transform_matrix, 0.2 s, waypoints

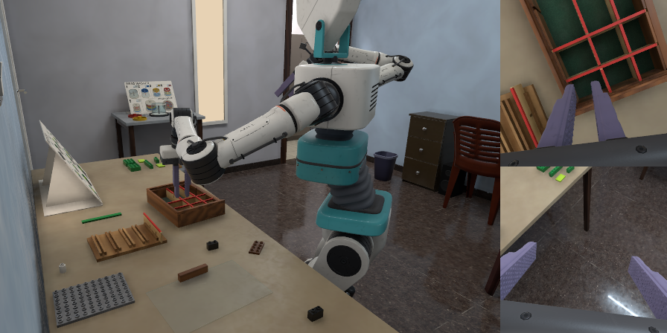R 352 -401 377, 68 4 -73, -7 -99 -11, 128. L 484 208 103, 12 -9 -99, -68 -73 -1, 22. Base. Camera -183 1135 553, 39 -87 -30, -91 -42 1
right matrix: 0.729 -0.067 0.681 0.352 -0.124 -0.992 0.035 -0.401 0.673 -0.110 -0.731 0.377; gripper: 0.128
left matrix: 0.722 -0.681 0.118 0.484 -0.675 -0.732 -0.094 0.208 0.151 -0.011 -0.989 0.103; gripper: 0.022
base: 0.000 0.000 0.000

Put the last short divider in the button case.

right matrix: 0.729 -0.068 0.681 0.351 -0.124 -0.992 0.034 -0.401 0.673 -0.109 -0.731 0.377
left matrix: 0.749 -0.620 0.233 0.494 -0.599 -0.784 -0.161 0.260 0.283 -0.019 -0.959 0.105
